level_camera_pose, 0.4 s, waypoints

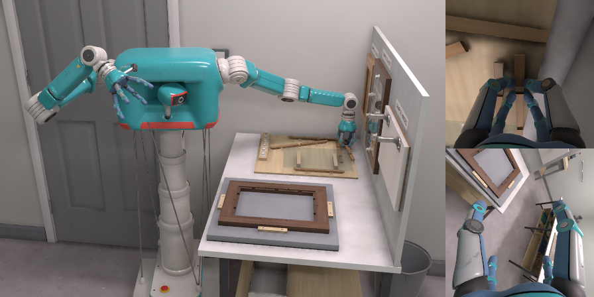R -293 522 1530, 68 62 -40, -23 -34 -91, 126, tips 0 -73 123, 72 0 123, 0 72 123, -72 0 123. L 577 940 2106, 1 100 0, 72 0 70, 17, tips 0 15 122, 15 0 122, 0 -15 122, -16 0 122. Base. Camera 1769, 0 41 91, 100 1 0
R427631632568562460477466409126t500500500i500500500m500500500r500500500 L644735776501600500572500570017t500500500i500500500m500500500r500500500 B500500500

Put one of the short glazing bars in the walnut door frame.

L645735778500600500558500582002t500485492i477500486m500522487r522500486
